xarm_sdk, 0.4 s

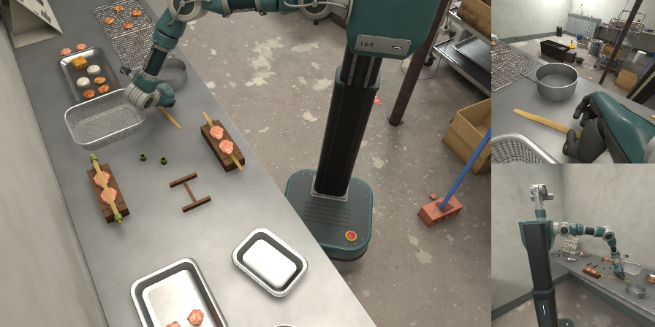R 63 -672 25, -27 -36 -89, -80 60 0, 11, tips 17 28 106, 18 65 107, 6 44 74, -10 40 66, -21 39 59. Base. Camera 1094 -134 1134, -59 -13 -80, -21 98 -1
arm.set_servo_cartesian([62.8, -672.4, 24.6, -179.8, -27.0, -127.2])
arm.set_gripper_position(97)
arm.move_thumb(17.1, 28.5, 106.4)
arm.move_index(17.6, 65.5, 107.5)
arm.move_middle(6.4, 43.5, 73.9)
arm.move_ring(-10.0, 40.4, 66.4)
arm.move_little(-21.5, 39.2, 59.3)
base.move(0.0, 0.0, 0.0)

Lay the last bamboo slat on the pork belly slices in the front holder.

arm.set_servo_cartesian([61.0, -675.4, 25.5, -179.7, -27.1, -127.2])
arm.set_gripper_position(98)
arm.move_thumb(17.0, 28.7, 106.4)
arm.move_index(17.5, 65.6, 107.5)
arm.move_middle(6.4, 43.9, 73.1)
arm.move_ring(-10.2, 40.1, 65.8)
arm.move_little(-20.7, 39.5, 59.4)
